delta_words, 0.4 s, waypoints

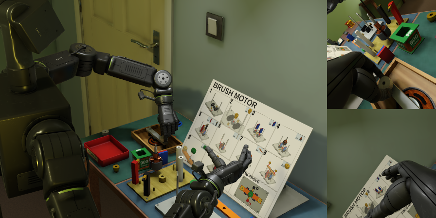R 167 634 1020, -2 -16 99, 100 -1 2, 81, tips 13 -10 103, 18 89 104, 3 90 105, -11 90 102, -24 88 86. L 4 830 1416, -1 100 0, -24 0 97, 11, tips 13 -22 105, 12 -55 106, 5 -36 61, -9 -34 55, -18 -33 50. Base. Camera 884, 0 45 89, 100 0 0

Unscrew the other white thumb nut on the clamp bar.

R right 0 tipaway 0 L down 2 ccw 6 close 11t503472489i505526489m500500496r500500496l501499496 B500500500
